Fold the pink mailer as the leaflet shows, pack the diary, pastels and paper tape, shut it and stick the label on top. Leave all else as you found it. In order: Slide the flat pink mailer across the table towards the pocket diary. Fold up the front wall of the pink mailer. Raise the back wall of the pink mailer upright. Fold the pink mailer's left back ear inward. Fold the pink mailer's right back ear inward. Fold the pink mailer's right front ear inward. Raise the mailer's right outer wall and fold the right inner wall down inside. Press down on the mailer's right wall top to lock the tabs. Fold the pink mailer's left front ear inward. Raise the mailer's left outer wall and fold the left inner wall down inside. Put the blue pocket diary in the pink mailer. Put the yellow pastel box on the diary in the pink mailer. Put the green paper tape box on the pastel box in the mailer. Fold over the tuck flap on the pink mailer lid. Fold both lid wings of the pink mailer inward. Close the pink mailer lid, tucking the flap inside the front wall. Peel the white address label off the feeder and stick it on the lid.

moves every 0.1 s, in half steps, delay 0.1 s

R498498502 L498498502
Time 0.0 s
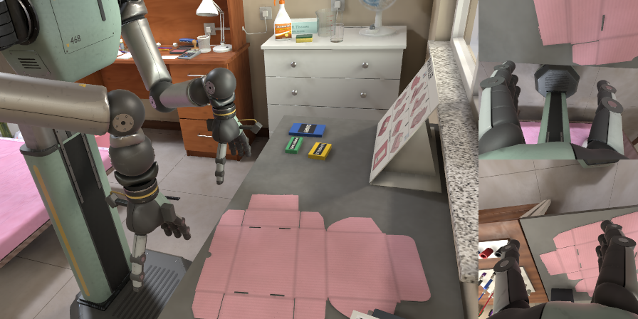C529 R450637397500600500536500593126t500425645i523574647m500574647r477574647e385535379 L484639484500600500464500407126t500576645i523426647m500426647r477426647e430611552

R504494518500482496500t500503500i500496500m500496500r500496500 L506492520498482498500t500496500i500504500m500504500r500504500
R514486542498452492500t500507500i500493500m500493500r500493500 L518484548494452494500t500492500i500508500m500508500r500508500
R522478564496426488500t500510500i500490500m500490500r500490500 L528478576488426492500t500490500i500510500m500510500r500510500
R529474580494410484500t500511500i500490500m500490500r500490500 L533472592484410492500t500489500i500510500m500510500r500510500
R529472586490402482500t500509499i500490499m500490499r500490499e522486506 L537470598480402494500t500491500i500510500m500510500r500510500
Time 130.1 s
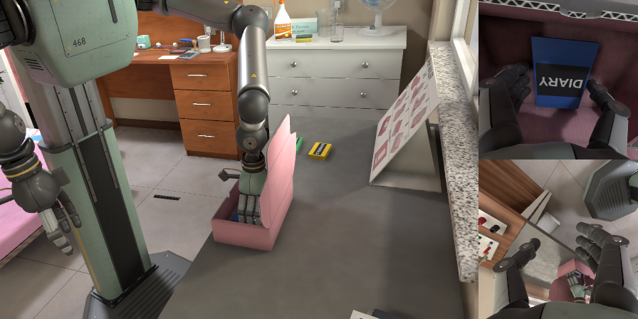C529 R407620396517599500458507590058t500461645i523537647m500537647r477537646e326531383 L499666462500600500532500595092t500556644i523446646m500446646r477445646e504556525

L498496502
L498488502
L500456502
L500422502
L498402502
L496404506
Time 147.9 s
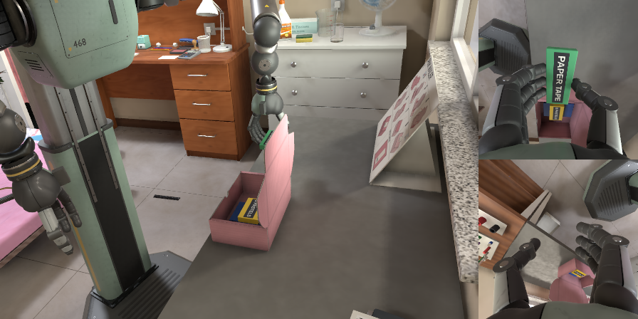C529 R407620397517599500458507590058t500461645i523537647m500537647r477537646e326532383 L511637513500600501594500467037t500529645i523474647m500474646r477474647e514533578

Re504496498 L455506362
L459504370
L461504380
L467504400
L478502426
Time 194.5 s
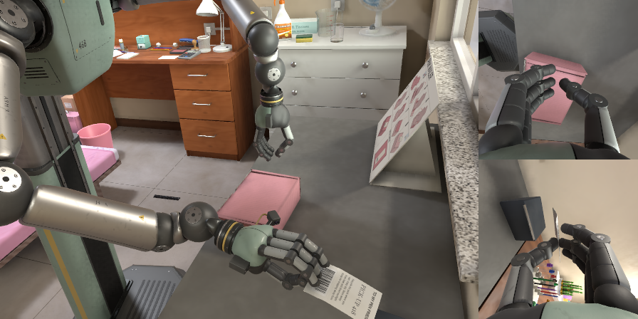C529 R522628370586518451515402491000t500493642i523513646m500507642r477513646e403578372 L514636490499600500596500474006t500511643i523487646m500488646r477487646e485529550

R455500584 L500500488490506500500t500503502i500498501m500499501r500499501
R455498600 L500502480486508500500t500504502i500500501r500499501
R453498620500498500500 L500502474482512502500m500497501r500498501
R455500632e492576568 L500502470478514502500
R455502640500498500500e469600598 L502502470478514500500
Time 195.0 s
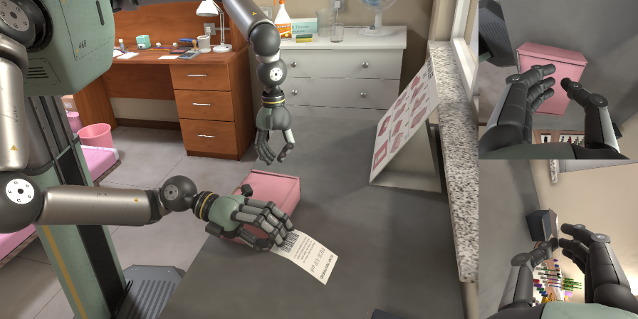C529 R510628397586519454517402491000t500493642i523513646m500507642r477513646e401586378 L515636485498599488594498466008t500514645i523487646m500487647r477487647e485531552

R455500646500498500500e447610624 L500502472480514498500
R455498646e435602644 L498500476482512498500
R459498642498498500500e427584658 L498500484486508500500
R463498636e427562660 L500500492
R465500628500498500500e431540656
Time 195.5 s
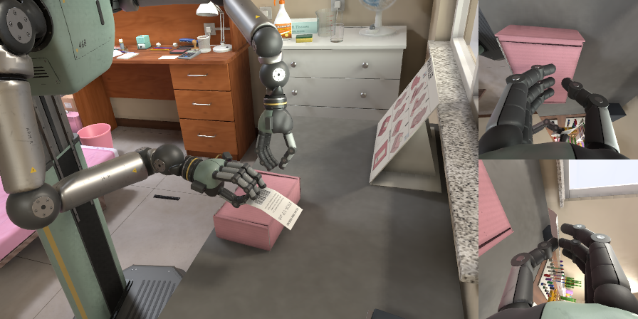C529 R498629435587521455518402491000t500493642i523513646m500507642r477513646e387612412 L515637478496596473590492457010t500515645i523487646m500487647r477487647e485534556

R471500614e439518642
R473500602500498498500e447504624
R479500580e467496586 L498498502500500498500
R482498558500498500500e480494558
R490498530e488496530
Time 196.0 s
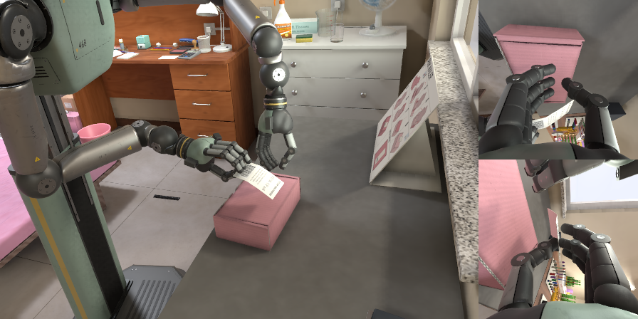C529 R491629462587520456518402491000t500493642i523513646m500507642r477513646e371616447 L515637478497596473590491457010t500515645i523487646m500487647r477487647e485534556

hold
R498500500
hold
R498498500
hold
R498500498
hold
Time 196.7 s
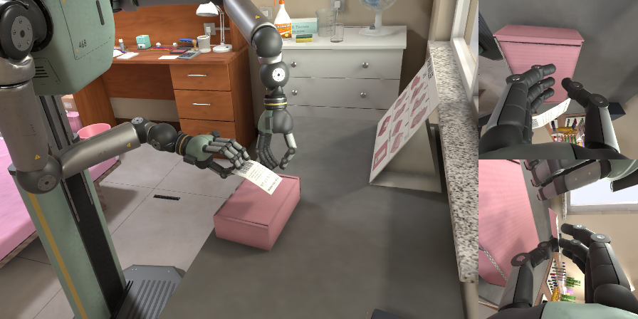C529 R490629465588521457519402491000t500493642i523513646m500507642r477513646e369616451 L515637478497596473590491457010t500515645i523487646m500487647r477487647e485534557

R498500498
hold
hold
R496516500502500502500
R494534502502500504500
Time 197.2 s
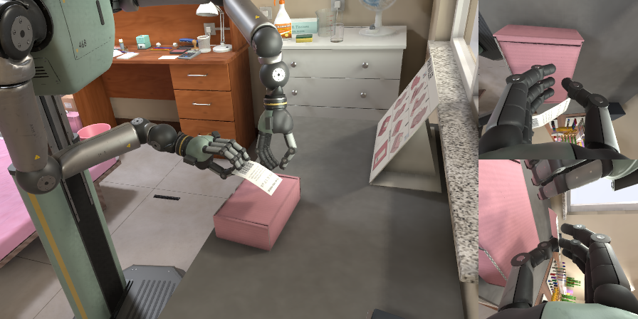C529 R490630464588521457519402491000t500493642i523513646m500507642r477513646e369616451 L515637478497596473590491457010t500515645i523487646m500487647r477487647e485534557

R494542504502500506500 L496498496
R496542504504498506500 L494500486504500498500
R496540502506498510500 L482504448516500492500
R496534498506500514500 L469506410528498488500
R496526496508500516500 L465510398530498486500
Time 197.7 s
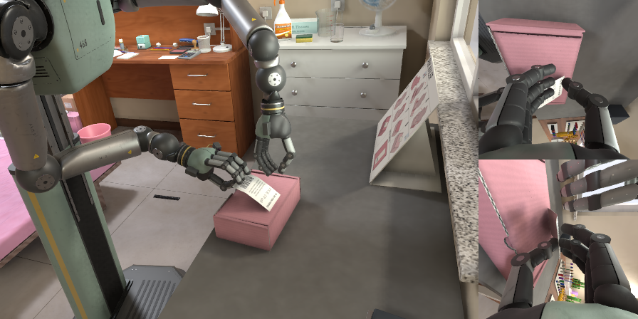C529 R490641466586529458526404488000t500493642i523513646m500507642r477513646e369616451 L513638471500598480590491457010t500515645i523487646m500487647r477487647e485534549

R496518498508500514500 L469518412526498486500
R496508502 L482530452516498490500
R498502504 L492540488506500496500
L500542506
L498540504
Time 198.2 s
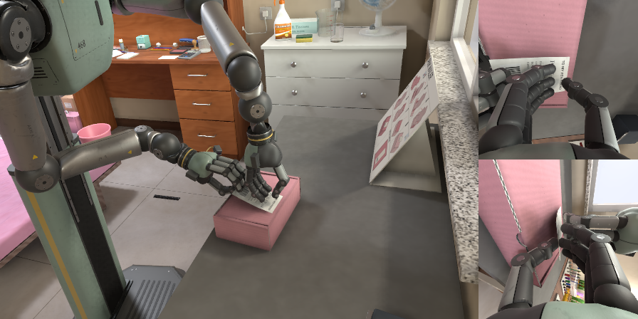C529 R489645465583537459533407484000t500493642i523513646m500507642r477513646e369615453 L508646456508600497590492456010t500515645i523487646m500487647r477487647e475539519

L498524500
hold
Li500498501m500498501r500498501
hold
Rt500505497m500494497
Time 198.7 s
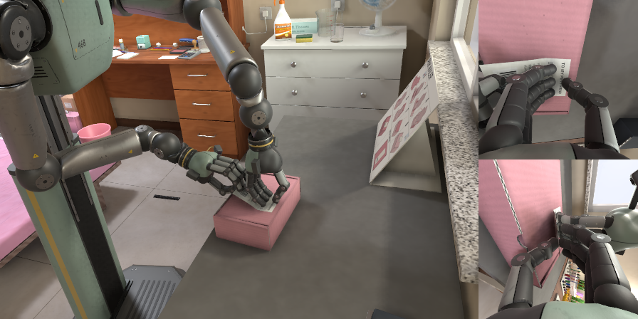C529 R489645465583537459533407484000t500493642i523513646m500507642r477513646e369615453 L508649456508600496590491456008t500515645i523488646m500488646r477488646e474543518

Rt500502499m500498499 Lm500497502r500497502
Rt500499500m500501500 Li500497502
Rt500499500i500501500r500501500 Lr500496502
Rt500498500i500502500m500501500r500502500 Li500497502m500496502r500496502
Rm500501500 Lr500496502
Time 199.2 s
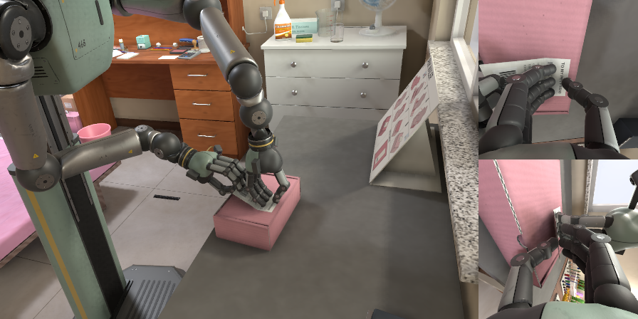C529 R489645465583537459533407484000t500492643i523513646m500508643r477513646e369615453 L508649456508600496590491456009t500515645i523488646m500488646r477488646e474542518

Rt500497500i500504500m500503500r500504500 Li500497502
Rt500489501i500507500m500509502r500507500 Lm500496502r500496502
Rt500485501m500511503 Li500496502r500495502
R500498498t500484502i500504500m500510503
Rt500487501 Lm500496502
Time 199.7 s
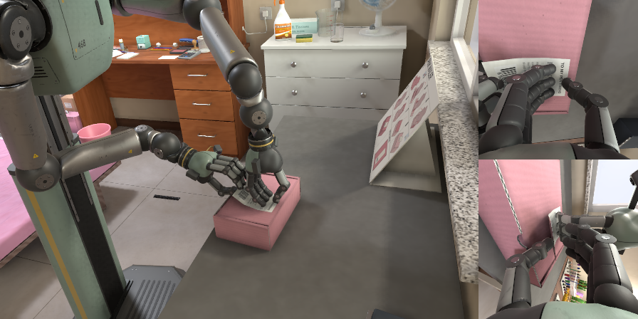C529 R489645465583537459533407484017t500482643i523520646m500517645r477520646e369615453 L508649456508600497590491456009t500515645i523487646m500487646r477487646e474542517

Rt500489501m500503501 Lr500495503
Rt500491501m500501501 Lm500496502
R498500500t500492502
R496496500 Lm500496502
R496492500
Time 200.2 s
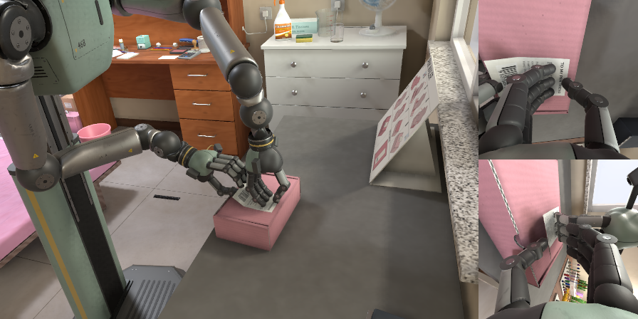C529 R489644465583537459534407484029t500474644i523521646m500521646r477521646e369615453 L509649456508600496590491456010t500515645i523487647m500487647r477487647e474542518

R496488500t500497501 Lr500495502
R494488500t500500501 Li500496501m500495502
R490492502t500503500
R482494506t500506499 Lr500495502
R474496512t500508498 Lr500495502
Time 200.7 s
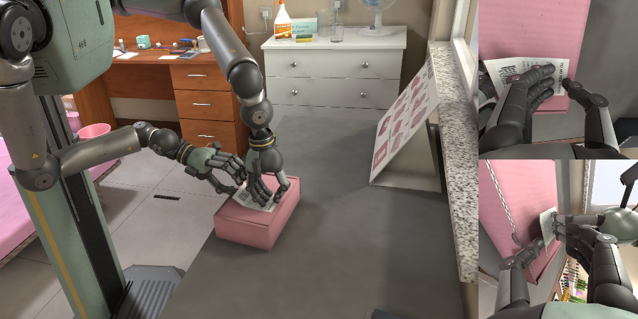C529 R488642465583537459533407484035t500468647i523521646m500521646r477521646e367615453 L508649456507600496590492456011t500515645i523485647m500485647r477486647e474542518

R468496518t500510498
R466494520t500512497 Li500500501m500499501
R464490522t500513497 Li500502500m500502500r500501501
R462488520t500514496 Li500503499m500504500r500503500
R460482514t500515495e458486520 L502510504i500504499m500505500r500505500
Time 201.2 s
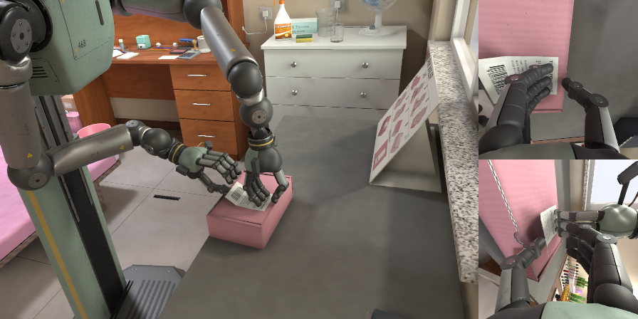C529 R482642467584536459533407484033t500470647i523521646m500521646r477521646e364614454 L508648456506600496589493456015t500515645i523484648m500481648r477480648e474542518

R460476506 L496504506500498498500m500505500r500507500
R460478480502498502500t500502499 L478494514502500500500m500505499r500507499
R460484452502494504500t500496501 L462486520504500502500r500505499
R448486422502490506500t500495502 L460488518502500502500m500501499r500502499
R437486400502486506500 L464502516
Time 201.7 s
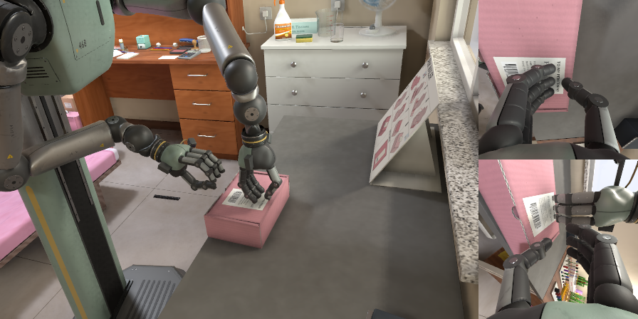C529 R469637459584540463537408484024t500479644i523521646m500521646r477521646e348610444 L501647459505600498590495456009t500515645i523487647m500488647r477488647e477540523

R433486388504484506500t500498501 L476514510m500499500r500499500
R437488390504484506500 L488518504r500499500
R449490410502488504500e469428350 L498506502
R462494434502490502500 L496496504500500502500
R480496466 L486486510i500499500
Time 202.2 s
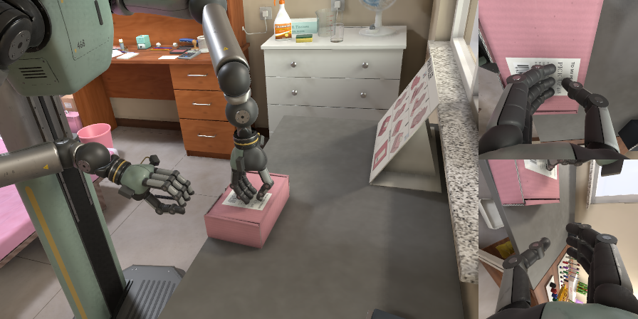C529 R455634435586545475542410486025t500478645i523521646m500521646r477521646e337596409 L498649460505600498590495456009t500515645i523487647m500487647r477487647e477541524

L474480516500500502500
R498498504 L466490520
L468506518
L478516510e500502502
L492516504e498504494
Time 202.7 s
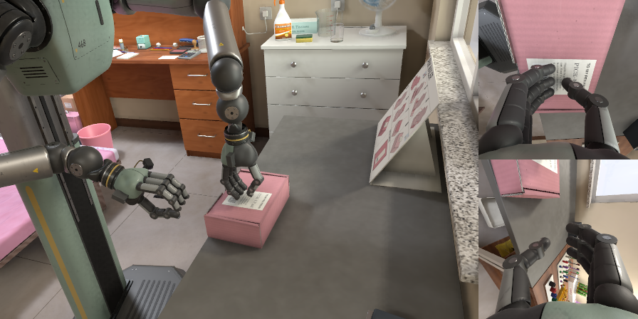C529 R454634432586545477543411487025t500478645i523521646m500521646r477521646e336591401 L491648464503600498590496456010t500515645i523486647m500487647r477487647e480540529

L498502502
L498486502
L500460502
L498442502
L498458502
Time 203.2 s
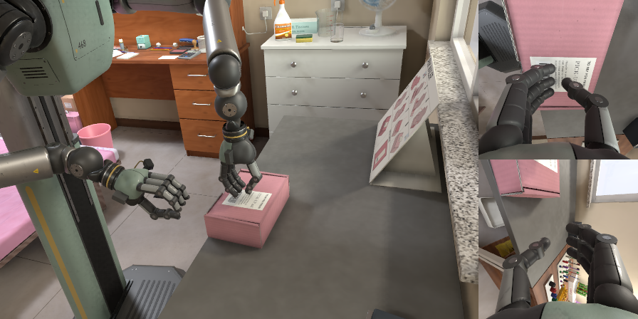C529 R454634432586545477543411487025t500478645i523521646m500521646r477521646e336591401 L491644464503600498590496456010t500515645i523486647m500487647r477487647e480537529

L498484502
hold
hold
hold
hold
R498498504
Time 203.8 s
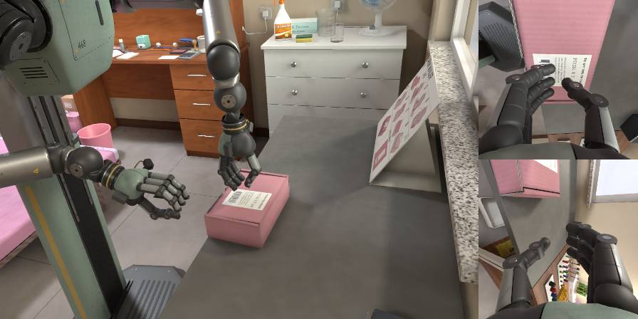C529 R454634432586545477543411487025t500478645i523521646m500521646r477521646e336591401 L491640464503600498590496456010t500515645i523486647m500487647r477487647e481534530

hold
R498498504
hold
hold
L478510506500496500500
L460522512500492500500
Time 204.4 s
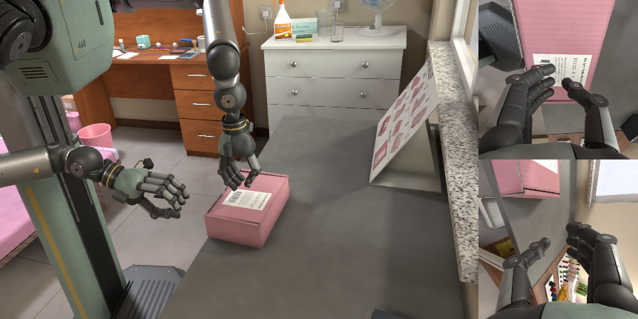C529 R454634432586545477543411487025t500478645i523521646m500521646r477521646e336592402 L491641464503600498590496456010t500515645i523486647m500487647r477487647e480534530

L464532510500492500500
L480536506
L492532504
L496520504
L498502502
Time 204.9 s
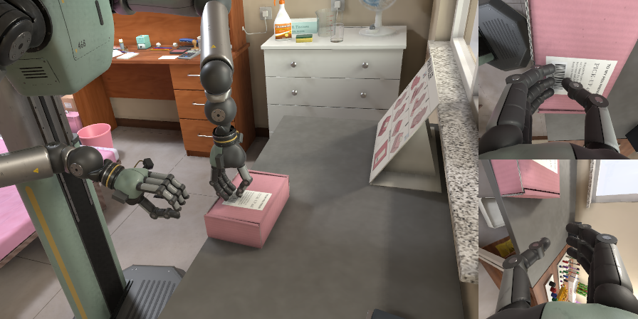C529 R454634432586545477543411487025t500478645i523521646m500521646r477521646e336592402 L485649466503600499592497460010t500515645i523486647m500487647r477487647e480540531

L498486502
L498462502
L498446502
L500462502
hold
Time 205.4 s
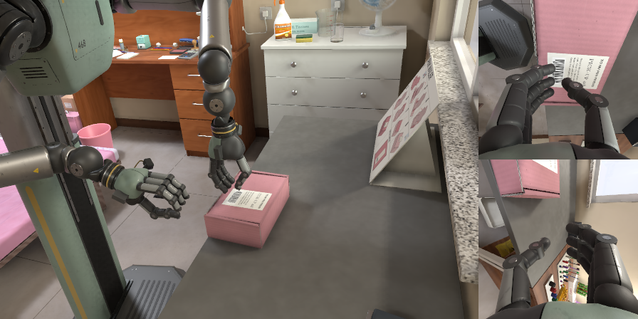C529 R454634432586545477543411487025t500478645i523521646m500521646r477521646e336591402 L485642466503600498592496460010t500515645i523486647m500487647r477487647e481536532

L498498502
L498498502
L500500500
L512510494502500504500
L520520490504500510500
L518528490504500512500
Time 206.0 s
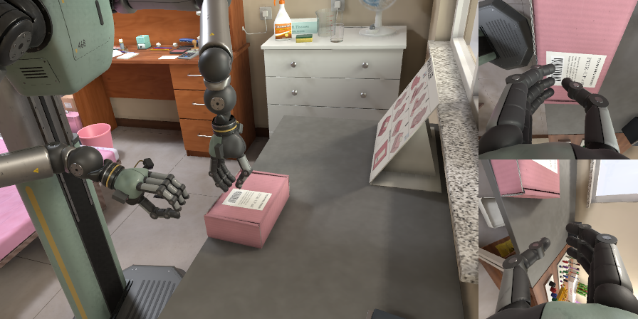C529 R454634432586545476543411487025t500478645i523521646m500521646r477521646e336591402 L486642465502600499592498460010t500515645i523486647m500487647r477487647e481536531

L510530496504500510500
L502526502504500506500
L500518502
L498508502500500502500
hold
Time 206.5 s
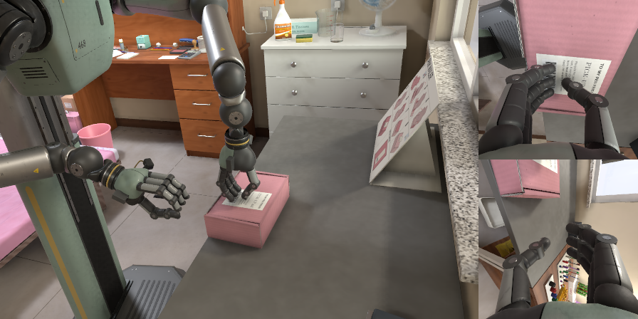C529 R454634432586545477543411487025t500478645i523521646m500521646r477521646e336592402 L489649463494600503592506460009t500514644i523486647m500487647r477487647e477542524

L498488502
L500474502
L520468494
L540472484
L550490480
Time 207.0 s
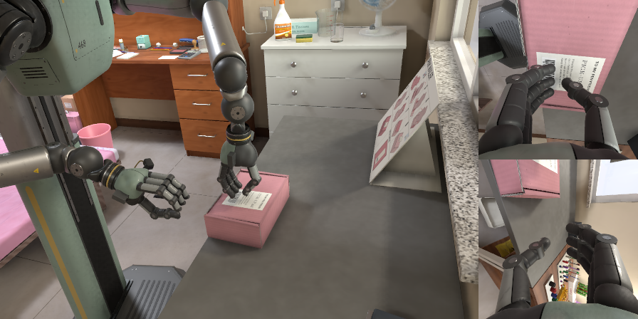C529 R454634432586545476543411487025t500478645i523521646m500521646r477521646e336592402 L491645463493600503591507460010t500515645i523486647m500487647r477487647e478539524

L546508480
L528520490
L510524498
L500522502
L498514502
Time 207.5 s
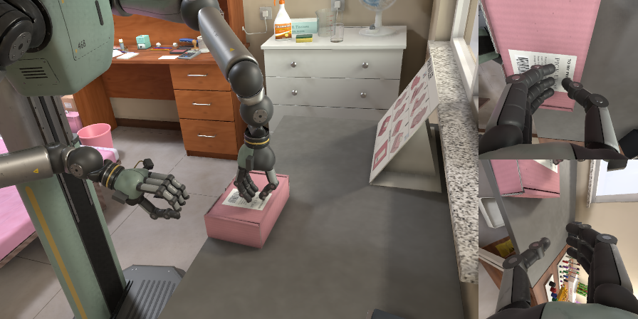C529 R454634432586545477543411487025t500478645i523521646m500521646r477521646e336592402 L500648458493600503591508460010t500515645i523486647m500487647r477487647e472543514

L498508504
L496504504
L496490504t500502501
L496474504500500500500
L494458506498500496500
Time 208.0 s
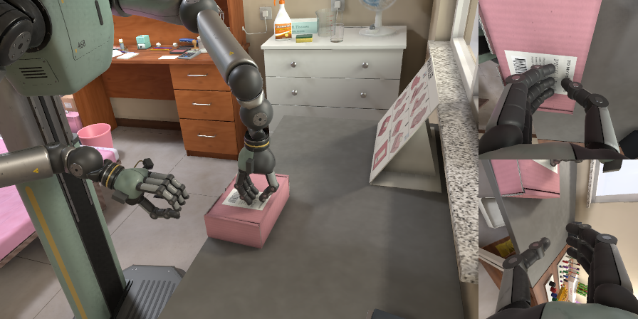C529 R454634432586545477543411487025t500478645i523521646m500521646r477521646e336592402 L500648458493600503591507460009t500514644i523486647m500487647r477487647e472543515

L490452506498500494500
L492468506498500496500
hold
hold
L498498500
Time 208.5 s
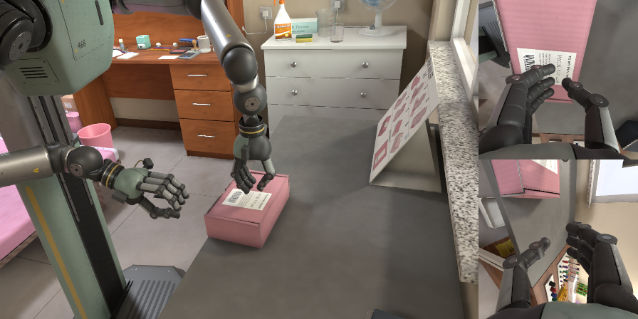C529 R454634432586545477543411487025t500478645i523521646m500521646r477521646e336591402 L499640459497600501592504460010t500515645i523486647m500487647r477487647e476537520

R498498500t500498500i500502500m500502500r500502500 L496496510500498498500t500502500i500499500m500498500r500498500
R496494496t500494500i500505500m500506500r500505500 L492486546494494496500t500505500i500495500m500495500r500495500
R492488490t500491500i500509500m500509500r500509500 L489476588488490496500t500508500i500492500m500491500r500491500
R490484484t500489500i500511500m500511500r500511500 L485466618484486494500t500511500i500489500m500489500r500489500
R490484482t500490500i500509500m500509500r500509500 L481462628484486494500t500512500i500488500m500488500r500488500
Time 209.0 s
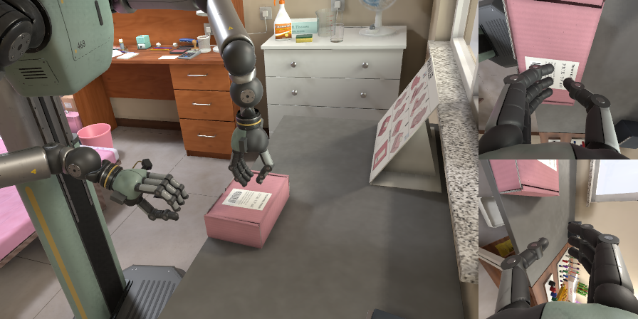C529 R453633430586545477543411487034t500473645i523525647m500525647r477525646e335590400 L498638468499600497593500464018t500518645i523483647m500483647r477483647e482534535

R488482476 L479458640482484494500t500513500i500488500m500488500r500488500
R486482474 L477460642480484494500t500511500i500490500m500490500r500490500
R486484474 L477462640482484494500i500493500m500493500r500493500
R488484478t500499500 L479462632482486496500
R490486482 L483468610486488498500
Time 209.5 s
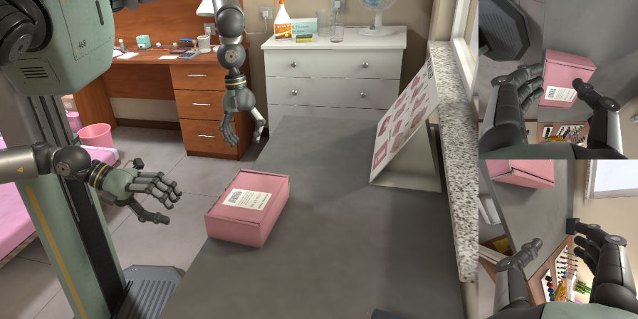C529 R450629424586545477543411487052t500464645i523534646m500534647r477534646e335582391 L493627505508598481597488480048t500534645i523467647m500467647r477467647e481530587

R494488486 L489478582490490498500
L492488546
R498498496 L496496516498498500500
R498500498
hold
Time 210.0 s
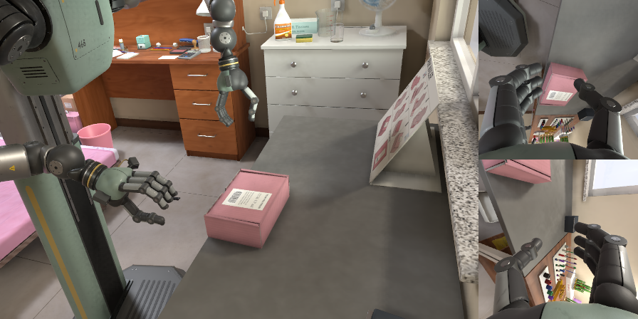C529 R449626421586545477543411487052t500464645i523534646m500534647r477534646e335578387 L491622523511596473598485488051t500535645i523466647m500466647r477466647e468529611

hold
hold
L498498500
R496500500
hold
hold
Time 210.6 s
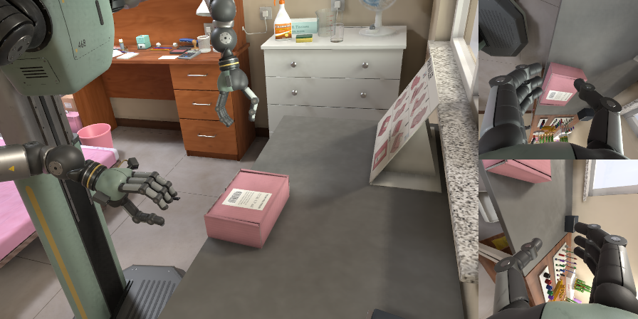C529 R449627421586545477543411487052t500464645i523534646m500534647r477534646e335578387 L491622523511596473598485488052t500535645i523466647m500466647r477466647e468529611

hold
hold
hold
hold
hold
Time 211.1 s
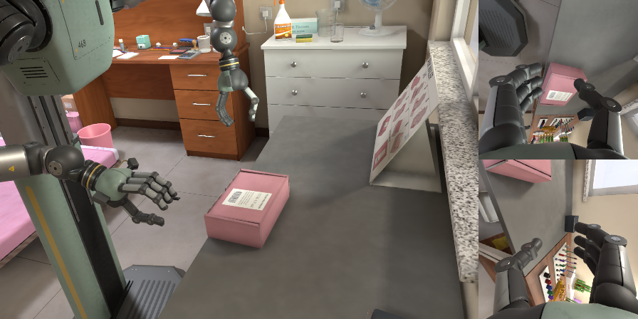C529 R449627421586545477543411487052t500464645i523534646m500534647r477534646e335578387 L491622523511596473598485488052t500535645i523466647m500466647r477466647e468529611

hold
hold
hold
hold
hold
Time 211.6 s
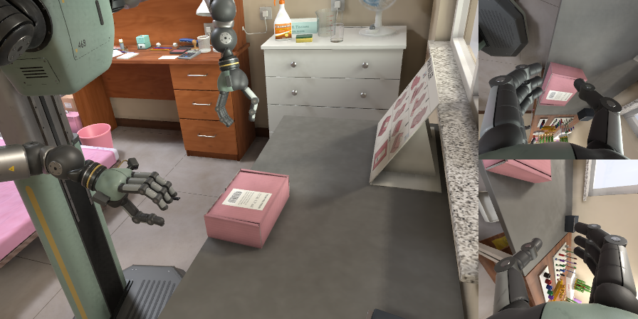C529 R449627421586545477543411487052t500464645i523534646m500534647r477534646e335578387 L491622523511596473598485488052t500535645i523466647m500466647r477466647e468529611

done
